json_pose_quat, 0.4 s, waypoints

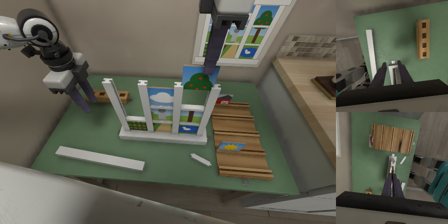R 462 -14 1116, 0 0 -100, -99 -15 0, 5. L 405 365 938, 0 -1 -100, 99 15 0, 40. Base. Head 13 53. Camera 142 17 1339, 59 14 -80, 22 -97 0
{"right": {"position": [0.462, -0.014, 1.116], "rotation": [0.000, -0.757, 0.653, -0.001], "gripper": 0.005}, "left": {"position": [0.405, 0.365, 0.938], "rotation": [0.002, 0.653, 0.757, -0.002], "gripper": 0.040}, "base": [0.000, 0.000, 0.000], "head": [0.227, 0.926]}

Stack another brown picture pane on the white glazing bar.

{"right": {"position": [0.463, -0.014, 1.052], "rotation": [0.000, -0.760, 0.650, 0.000], "gripper": 0.000}, "left": {"position": [0.405, 0.365, 0.939], "rotation": [0.001, 0.653, 0.757, -0.001]}, "head": [0.225, 0.926]}
